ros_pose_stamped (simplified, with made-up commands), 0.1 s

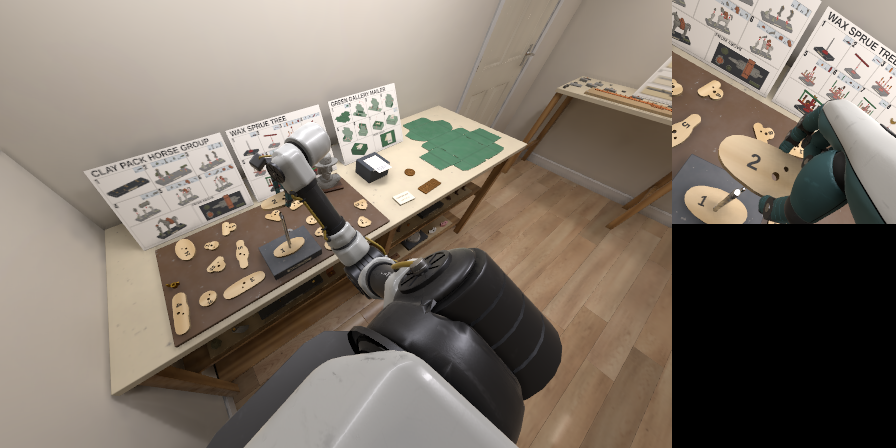R 487 -283 258, 3 17 -99, 98 -18 0, 33, tips 14 11 124, 15 72 125, 6 45 62, -10 43 56, -22 42 51. Base. Head -45 50. Camera 46 -59 694, 45 -45 -77, -71 -71 0
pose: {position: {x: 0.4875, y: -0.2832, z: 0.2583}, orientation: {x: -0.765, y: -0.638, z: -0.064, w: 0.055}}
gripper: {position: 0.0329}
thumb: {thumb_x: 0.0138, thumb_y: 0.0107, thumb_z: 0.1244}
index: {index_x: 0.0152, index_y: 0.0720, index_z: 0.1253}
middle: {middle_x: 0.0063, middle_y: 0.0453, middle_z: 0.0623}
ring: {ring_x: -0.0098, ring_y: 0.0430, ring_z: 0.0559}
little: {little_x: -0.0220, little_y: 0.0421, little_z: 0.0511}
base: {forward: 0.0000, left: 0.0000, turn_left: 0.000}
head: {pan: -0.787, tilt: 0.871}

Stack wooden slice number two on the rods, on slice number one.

pose: {position: {x: 0.4778, y: -0.2674, z: 0.2565}, orientation: {x: -0.766, y: -0.638, z: -0.065, w: 0.056}}
gripper: {position: 0.0175}
thumb: {thumb_x: 0.0148, thumb_y: 0.0239, thumb_z: 0.1233}
index: {index_x: 0.0161, index_y: 0.0602, index_z: 0.1233}
middle: {middle_x: 0.0063, middle_y: 0.0445, middle_z: 0.0628}
ring: {ring_x: -0.0100, ring_y: 0.0424, ring_z: 0.0557}
little: {little_x: -0.0217, little_y: 0.0421, little_z: 0.0510}
base: {forward: -0.0002, left: -0.0001, turn_left: 0.000}
head: {pan: -0.786, tilt: 0.872}
